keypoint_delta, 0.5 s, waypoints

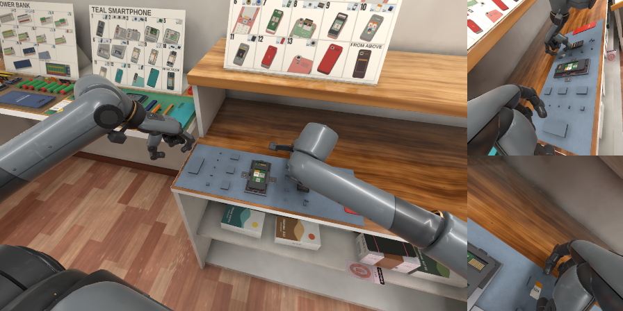R 194 492 441, 0 100 0, 30 0 95, 19, tips 17 21 107, 26 71 109, 6 44 75, -13 40 67. L -165 398 402, -1 100 0, -86 -1 -52, 25, tips 17 -18 108, 27 -75 109, 6 -44 75, -13 -40 67. Base. Camera 506, 0 71 70, 100 0 0

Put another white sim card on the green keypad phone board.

R500515501498500496502501504t500500500i501500500m500500500r500500499 L500500500t500500500i500500500m500500500r500500500 B500500500
